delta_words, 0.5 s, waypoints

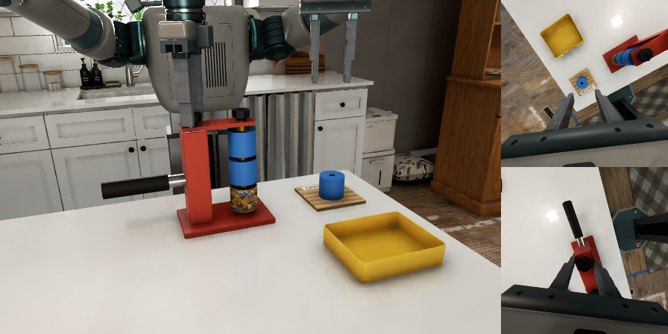R -112 165 711, 0 100 0, 17 0 99, 46. L 159 111 798, 0 100 -1, -100 0 8, 52. Base. Camera 388, -1 35 94, 100 2 0

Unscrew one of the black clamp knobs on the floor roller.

R up 1 cw 72 L right 0 B500500500
